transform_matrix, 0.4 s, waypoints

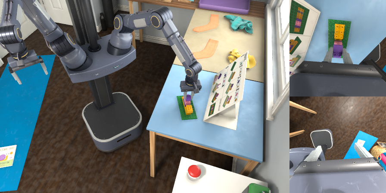R 301 -401 1182, 0 0 -100, 0 -100 0, 110. L 584 336 863, 0 0 -100, -44 -90 0, 31. Base. Camera 1221 -316 1886, -57 32 -75, 51 86 -3
right matrix: 1.000 0.000 -0.002 0.301 0.000 -1.000 0.000 -0.401 -0.002 0.000 -1.000 1.182; gripper: 0.110
left matrix: 0.897 -0.442 0.002 0.584 -0.442 -0.897 0.004 0.336 0.000 -0.004 -1.000 0.863; gripper: 0.031
base: 0.000 0.000 0.000

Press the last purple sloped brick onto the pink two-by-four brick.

right matrix: 1.000 0.000 -0.003 0.301 0.000 -1.000 0.000 -0.400 -0.003 0.000 -1.000 1.182
left matrix: 0.897 -0.442 0.003 0.582 -0.442 -0.897 0.004 0.337 0.001 -0.004 -1.000 0.850; gripper: 0.000
